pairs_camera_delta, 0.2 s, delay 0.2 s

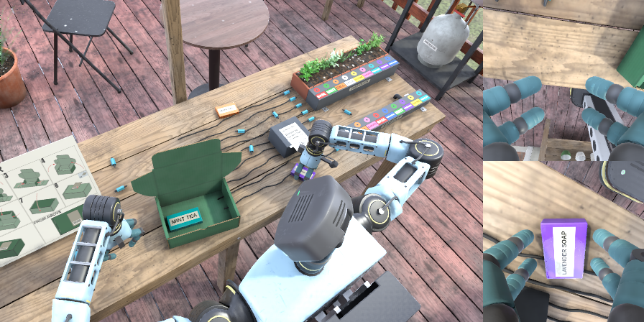R 237 38 1381, -6 57 82, -52 68 -51, 61, tips 19 -39 131, 19 39 131, -19 40 131, -19 -40 131. L -337 239 1051, -7 57 82, 77 -49 41, 39, tips 18 27 112, 19 -28 112, -19 -28 112, -19 27 112. Base. Camera 1171, 7 -57 -82

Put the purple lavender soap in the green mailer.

R: position x=-1 y=+7 z=+10 rotation rx=+0.2 ry=-0.1 rz=+0.2 grip=-15 thumb thumb_x=+0 thumb_y=+8 thumb_z=+0 index index_x=+0 index_y=-8 index_z=+0 middle middle_x=+0 middle_y=-8 middle_z=+0 ring ring_x=+0 ring_y=+8 ring_z=+0 | L: position x=+0 y=+0 z=+0 rotation rx=+0.0 ry=+0.0 rz=+0.0 grip=+1 thumb thumb_x=+0 thumb_y=+0 thumb_z=+0 index index_x=+0 index_y=+0 index_z=+0 middle middle_x=+0 middle_y=+0 middle_z=+0 ring ring_x=+0 ring_y=+0 ring_z=+0 | base forward=+0 left=+0 turn_left=+0.0
